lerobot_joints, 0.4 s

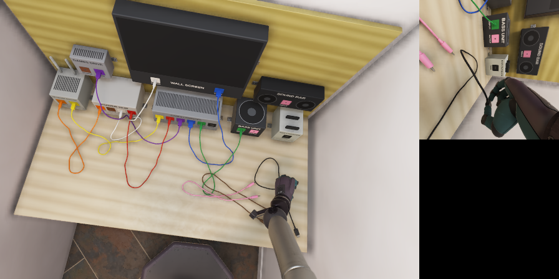R joints 65 43 38 113 23 -29 -105, 521 -328 105, 15 -72 -68, 97 22 -2, 4, tips 19 34 106, 19 60 108, 6 45 63, -10 43 55, -22 42 50. Torso joints 620. Base. Camera 313 88 1158, 33 -7 -94, 11 -99 11
{"j1.pos": 64.5, "j2.pos": 42.7, "j3.pos": 37.8, "j4.pos": 113.0, "j5.pos": 23.5, "j6.pos": -28.7, "j7.pos": -105.0, "grip.pos": 4, "thumb_x.pos": 18.7, "thumb_y.pos": 33.5, "thumb_z.pos": 106.3, "index_x.pos": 18.6, "index_y.pos": 60.0, "index_z.pos": 108.1, "middle_x.pos": 6.3, "middle_y.pos": 45.4, "middle_z.pos": 63.0, "ring_x.pos": -10.1, "ring_y.pos": 42.8, "ring_z.pos": 55.5, "little_x.pos": -22.1, "little_y.pos": 42.1, "little_z.pos": 50.5, "t1.pos": 620.3, "forward.pos": 0.0, "left.pos": 0.0, "turn_left.pos": 0.0}

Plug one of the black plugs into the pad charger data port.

{"j1.pos": 75.9, "j2.pos": 51.6, "j3.pos": 49.0, "j4.pos": 105.0, "j5.pos": -0.4, "j6.pos": -10.9, "j7.pos": -106.9, "grip.pos": 0, "thumb_x.pos": 20.1, "thumb_y.pos": 50.3, "thumb_z.pos": 96.4, "index_x.pos": 21.6, "index_y.pos": 43.2, "index_z.pos": 97.6, "middle_x.pos": 6.4, "middle_y.pos": 45.4, "middle_z.pos": 63.1, "ring_x.pos": -10.1, "ring_y.pos": 42.9, "ring_z.pos": 55.3, "little_x.pos": -21.5, "little_y.pos": 41.2, "little_z.pos": 51.3, "t1.pos": 620.4, "forward.pos": 0.0, "left.pos": 0.0, "turn_left.pos": 0.0}
